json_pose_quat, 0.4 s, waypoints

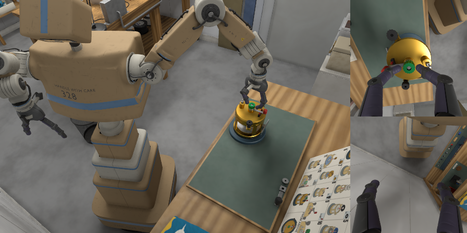R 265 -101 286, 0 0 -100, 0 100 0, 126, tips 0 -74 146, 0 74 147. L -42 672 197, 0 0 -100, -54 -84 0, 31, tips 0 24 146, 0 -24 146. Base. Camera 773 534 999, -66 -17 -74, -16 98 -8
{"right": {"position": [0.265, -0.101, 0.286], "rotation": [0.001, 0.000, -1.000, 0.000], "gripper": 0.126, "thumb": [0.000, -0.074, 0.146], "index": [0.000, 0.074, 0.147]}, "left": {"position": [-0.042, 0.672, 0.197], "rotation": [0.001, -0.959, 0.284, -0.001], "gripper": 0.031, "thumb": [0.000, 0.024, 0.146], "index": [0.000, -0.024, 0.146]}, "base": [0.000, 0.000, 0.000]}

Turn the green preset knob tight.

{"right": {"rotation": [0.001, 0.000, -1.000, 0.001]}, "left": {"position": [-0.042, 0.672, 0.195], "rotation": [0.000, -1.000, -0.012, 0.000], "gripper": 0.022, "thumb": [0.000, 0.020, 0.146], "index": [0.000, -0.018, 0.145]}}
